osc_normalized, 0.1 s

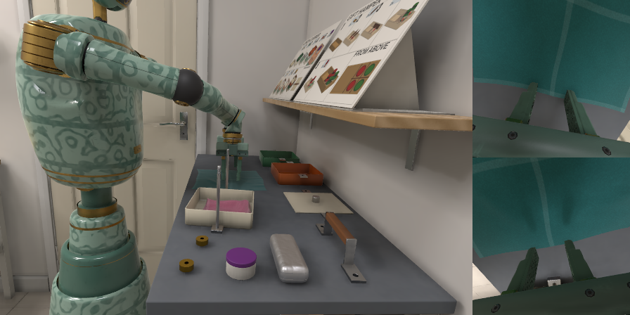R 457 55 43, 2 -19 -98, 99 11 -1, 40. L 435 280 33, 0 0 -100, -99 -11 0, 40. Base. Camera 511 -920 335, -4 97 -22, 100 5 4

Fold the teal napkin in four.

[0.000, 0.000, -0.004, 0.000, 0.000, 0.000, 0.28, 0.000, 0.000, 0.000, 0.000, 0.000, 0.000, 0.27, 0.000, 0.000, 0.000]
